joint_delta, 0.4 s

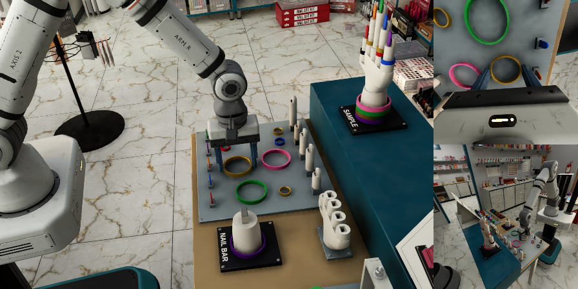R joints 4 33 111 -1 36 95, 557 -35 15, 0 -1 -100, -99 14 0, 68. Torso joints 421. Camera 430 -781 649, 9 79 -60, 97 -20 -12

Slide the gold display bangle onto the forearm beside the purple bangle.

R548449493501557451494
